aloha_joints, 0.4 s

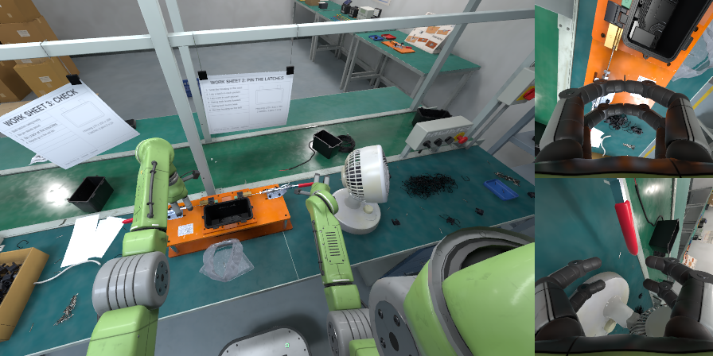R joints 11 -32 59 73 -1 -62 39, 571 -352 860, 67 -37 -64, 56 -31 77, 56, tips 18 -36 136, 18 36 136, -18 36 136, -18 -36 136. L joints -4 7 76 22 48 -132 71, 576 164 917, 0 1 -100, -94 -33 0, 0, tips 18 6 130, 18 -6 130, -18 -6 131, -18 6 131. Torso joints 695. Base. Head -14 49. Camera 108 -20 1539, 64 -16 -75, -25 -97 0
[-0.070, 0.115, 1.329, 0.378, 0.833, -2.299, 1.248, 0.00, 0.018, 0.006, 0.130, 0.018, -0.006, 0.130, -0.018, -0.006, 0.131, -0.018, 0.006, 0.131, 0.187, -0.559, 1.032, 1.271, -0.020, -1.074, 0.687, 0.44, 0.018, -0.036, 0.136, 0.018, 0.036, 0.136, -0.018, 0.036, 0.136, -0.018, -0.036, 0.136, 0.695, 0.000, 0.000, 0.000, -0.249, 0.850]

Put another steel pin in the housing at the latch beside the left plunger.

[-0.150, 0.326, 1.008, 0.394, 0.738, -2.136, 0.901, 0.00, 0.018, 0.004, 0.129, 0.018, -0.001, 0.128, -0.018, -0.001, 0.128, -0.018, 0.001, 0.128, 0.188, -0.563, 1.033, 1.274, -0.018, -1.073, 0.686, 0.44, 0.018, -0.035, 0.136, 0.018, 0.036, 0.135, -0.018, 0.036, 0.136, -0.018, -0.036, 0.136, 0.695, 0.000, 0.000, 0.000, -0.249, 0.850]
